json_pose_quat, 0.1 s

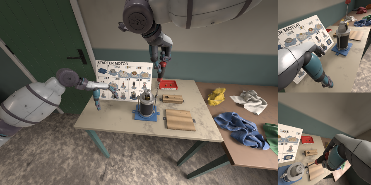R 646 -54 367, -6 -16 -99, 75 -66 6, 12, tips 15 37 152, 24 81 155, 9 56 78. L 618 245 125, -18 -25 -95, -81 58 1, 111, tips 21 8 153, 34 -123 155, 9 -124 154. Base. Camera 206 9 610, 72 7 -69, 9 -100 0
{"right": {"position": [0.646, -0.054, 0.367], "rotation": [0.060, 0.909, 0.407, -0.058], "gripper": 0.012, "thumb": [0.015, 0.037, 0.152], "index": [0.024, 0.081, 0.155], "middle": [0.009, 0.056, 0.078]}, "left": {"position": [0.618, 0.245, 0.125], "rotation": [0.140, 0.452, -0.878, 0.069], "gripper": 0.111, "thumb": [0.021, 0.008, 0.153], "index": [0.034, -0.123, 0.155], "middle": [0.009, -0.124, 0.154]}, "base": [0.000, 0.000, 0.000]}

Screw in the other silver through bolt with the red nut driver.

{"right": {"position": [0.646, -0.055, 0.366], "rotation": [0.068, 0.944, 0.317, -0.064], "gripper": 0.000, "thumb": [0.026, 0.070, 0.141], "index": [0.029, 0.049, 0.143]}, "left": {"position": [0.618, 0.244, 0.126], "thumb": [0.021, 0.007, 0.153], "index": [0.033, -0.124, 0.155]}}
